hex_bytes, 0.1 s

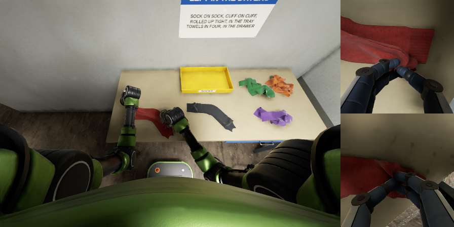R -17 793 323, 6 100 2, 76 -3 -65, 0, tips 0 -6 145, 12 4 147, -12 3 146. L -266 792 443, 7 99 12, -100 7 3, 0, tips 0 7 145, 12 -4 146, -12 -3 147. Base. Head 0 63. Camera 1674, 0 89 45, 100 0 0

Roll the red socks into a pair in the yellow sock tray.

7CE810846800800800FFF80080080080080080080080080083D813838800800800FFF800800800800800800800800800800800800800800
